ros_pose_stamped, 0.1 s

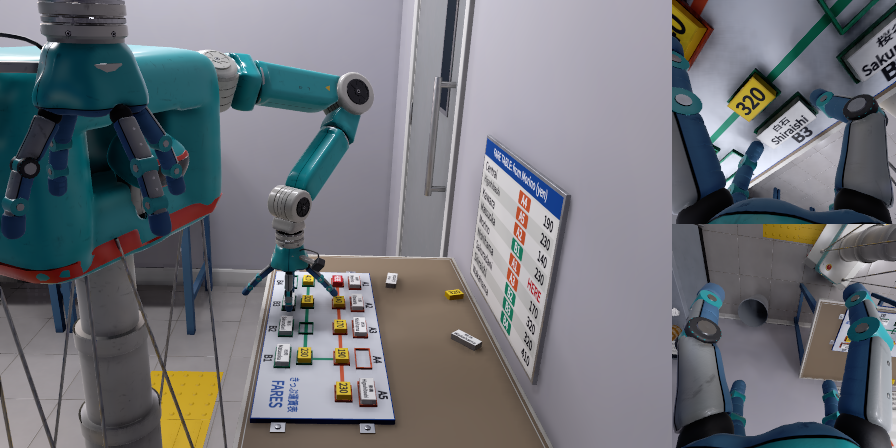R 366 -329 1281, 0 -1 -100, 23 97 -1, 126, tips 0 -73 123, 72 0 123, 0 72 123, -72 0 123. L 198 318 848, 1 0 -100, 42 -91 0, 67, tips 0 40 123, 96 0 109, 0 -40 123, -95 0 109. Base. Camera 717 -666 1435, -36 86 -35, 92 40 3
right_pose: {position: {x: 0.3664, y: -0.3293, z: 1.2811}, orientation: {x: 0.115, y: 0.993, z: -0.003, w: 0.000}}
right_gripper: {position: 0.1261}
right_thumb: {thumb_x: 0.0000, thumb_y: -0.0726, thumb_z: 0.1232}
right_index: {index_x: 0.0724, index_y: 0.0000, index_z: 0.1233}
right_middle: {middle_x: 0.0000, middle_y: 0.0724, middle_z: 0.1233}
right_ring: {ring_x: -0.0724, ring_y: 0.0000, ring_z: 0.1233}
left_pose: {position: {x: 0.1981, y: 0.3180, z: 0.8476}, orientation: {x: -0.977, y: -0.214, z: -0.003, w: 0.000}}
left_gripper: {position: 0.0666}
left_thumb: {thumb_x: 0.0000, thumb_y: 0.0400, thumb_z: 0.1233}
left_index: {index_x: 0.0956, index_y: 0.0000, index_z: 0.1089}
left_middle: {middle_x: 0.0000, middle_y: -0.0400, middle_z: 0.1234}
left_ring: {ring_x: -0.0952, ring_y: 0.0000, ring_z: 0.1091}
base: {forward: 0.0000, left: 0.0000, turn_left: 0.000}

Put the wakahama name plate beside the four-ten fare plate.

right_pose: {position: {x: 0.3663, y: -0.3293, z: 1.2811}, orientation: {x: 0.115, y: 0.993, z: -0.003, w: 0.000}}
right_index: {index_x: 0.0723, index_y: 0.0000, index_z: 0.1233}
left_pose: {position: {x: 0.1999, y: 0.3183, z: 0.8577}, orientation: {x: -0.975, y: -0.222, z: -0.003, w: 0.000}}
left_gripper: {position: 0.0671}
left_thumb: {thumb_x: 0.0000, thumb_y: 0.0406, thumb_z: 0.1233}
left_middle: {middle_x: 0.0000, middle_y: -0.0403, middle_z: 0.1235}
left_ring: {ring_x: -0.0957, ring_y: 0.0000, ring_z: 0.1086}
